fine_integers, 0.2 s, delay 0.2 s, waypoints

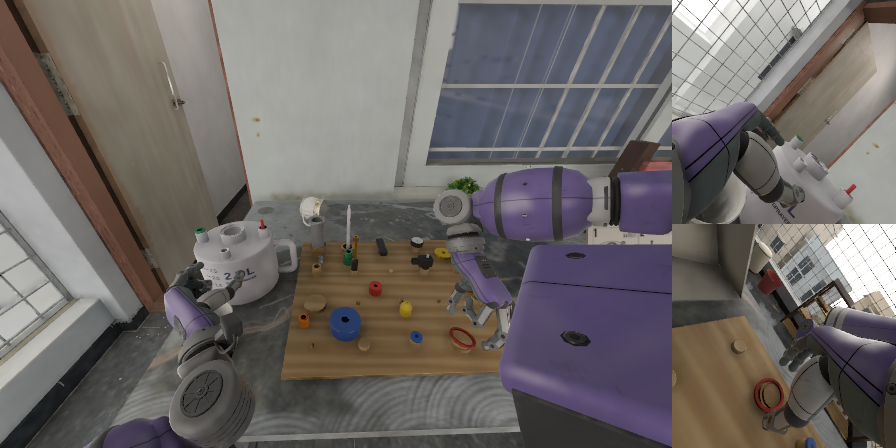R 179 -445 56, 3 25 -97, -91 41 8, 68, tips 15 5 124, 24 88 126, 6 88 126, -10 40 66. L 560 -159 148, 61 -78 -13, -79 -59 -19, 41, tips 15 -8 125, 15 -86 126, 6 -44 75, -10 -40 66. Base. Head -48 31. Camera 182 -67 443, 58 -64 -51, -74 -67 0
17940,-44495,5560,-15914,25015,2944,6768,1525,513,12448,2393,8765,12570,615,8796,12558,-979,4048,6606,56007,-15903,14832,17676,-10798,16973,4118,1530,-844,12470,1524,-8563,12561,605,-4361,7470,-1025,-4005,6595,0,0,0,-8378,5354

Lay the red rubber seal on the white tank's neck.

17952,-44253,4550,-15901,25032,2923,5837,1525,1013,12448,2393,8365,12570,615,8296,12558,-978,4048,6616,56011,-15903,14829,17667,-10888,17003,4099,1531,-839,12470,1556,-8497,12535,608,-4370,7442,-999,-3996,6644,-4,32,6,-8365,5355
